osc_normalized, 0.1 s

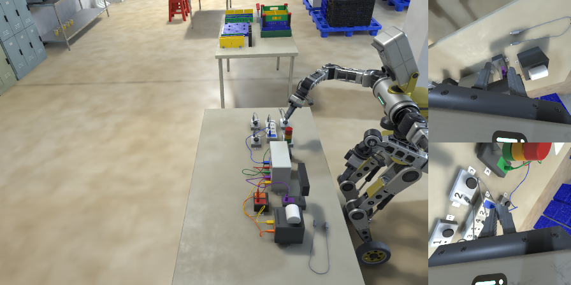R 555 -106 193, 51 31 -80, 49 66 57, 13. L 374 439 239, 33 0 -94, 55 82 19, 34. Base. Camera 785 1474 1208, 10 -79 -60, -99 -8 -7

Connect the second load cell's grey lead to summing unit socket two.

[0.095, -0.042, -0.003, -0.129, -0.096, 0.077, 1.00, 0.000, 0.000, 0.000, 0.000, 0.000, 0.000, 0.38, 0.000, 0.000, 0.000]
